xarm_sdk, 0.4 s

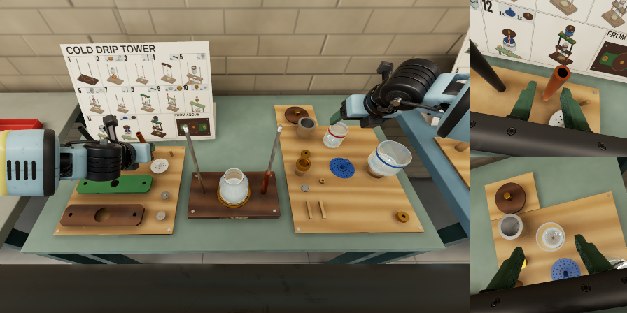R 606 -321 134, 44 1 -90, 0 -100 -1, 76. L 573 276 52, 71 0 -71, 1 -100 1, 37. Base. Head 0 55. Camera 179 0 569, 57 0 -82, 0 -100 0
right.set_servo_cartesian([606.5, -320.6, 133.7, -179.3, -26.3, -0.2])
right.set_gripper_position(590)
left.set_servo_cartesian([573.4, 276.0, 51.9, 179.4, -44.9, 0.9])
left.set_gripper_position(289)
base.move(0.0, 0.0, 0.0)
head.move(-0.1, 55.0)

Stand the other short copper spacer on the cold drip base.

right.set_servo_cartesian([606.1, -320.5, 134.1, -179.4, -26.4, -0.2])
left.set_servo_cartesian([583.4, 276.0, 42.9, 179.4, -45.0, 0.9])
base.move(0.1, 0.0, 0.0)
